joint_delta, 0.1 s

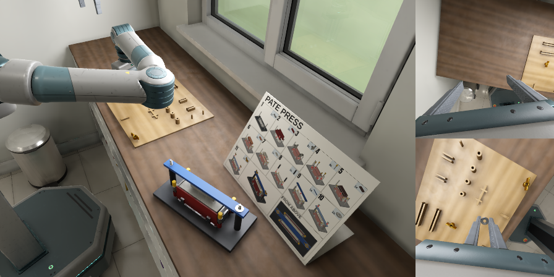R joints 79 47 -81 121 -96 94 -18, 516 -218 88, 1 1 -100, -100 -2 -1, 23. L joints 109 37 -94 81 104 -99 45, 676 257 292, 0 0 -100, 0 -100 0, 128. Torso joints 661. Base. Camera -72 -1119 795, 56 48 -68, 65 -76 0

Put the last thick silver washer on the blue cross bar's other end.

R507621521559535507441477 L500500500499500500500500 B500500500
